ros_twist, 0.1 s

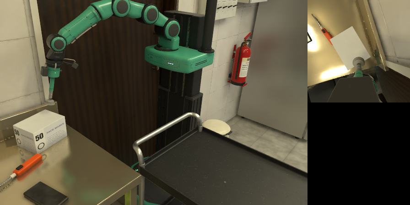R 687 -141 157, 23 -5 -97, -22 -98 0, 40. Camera 1175 915 702, -67 -60 -44, -68 74 3

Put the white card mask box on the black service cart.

twist: {linear: {x: 0.049, y: 0.040, z: -0.081}, angular: {x: 0.00, y: 0.00, z: 0.09}}
gripper: {position: 0.040}
